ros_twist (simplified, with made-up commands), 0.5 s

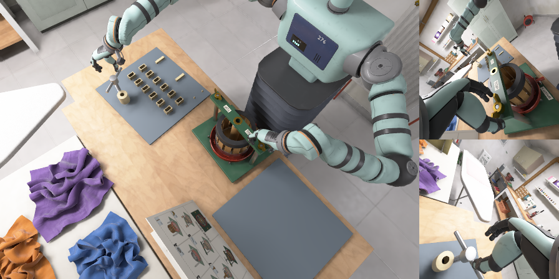R 679 -430 187, 0 0 -100, 73 -68 0, 48, tips 13 9 105, 20 69 105, 6 69 105. L 458 159 214, -1 0 -100, -33 94 0, 46, tips 12 -10 104, 20 -69 105, 5 -67 105. Base. Camera 800 266 952, -28 -28 -92, -77 64 4

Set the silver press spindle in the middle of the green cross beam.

right_twist: {linear: {x: 0.000, y: 0.000, z: -0.001}, angular: {x: 0.00, y: 0.00, z: 0.00}}
right_gripper: {position: 0.048}
right_thumb: {thumb_x: 0.000, thumb_y: 0.000, thumb_z: 0.000}
right_index: {index_x: 0.000, index_y: 0.000, index_z: 0.000}
right_middle: {middle_x: 0.000, middle_y: 0.000, middle_z: 0.000}
left_twist: {linear: {x: -0.012, y: -0.011, z: 0.050}, angular: {x: 0.00, y: 0.00, z: -0.36}}
left_gripper: {position: 0.044}
left_thumb: {thumb_x: 0.001, thumb_y: -0.002, thumb_z: 0.000}
left_index: {index_x: 0.000, index_y: 0.002, index_z: 0.000}
left_middle: {middle_x: 0.000, middle_y: 0.000, middle_z: 0.000}
cmd_vel: {linear: {x: 0.000, y: 0.000}, angular: {z: 0.000}}
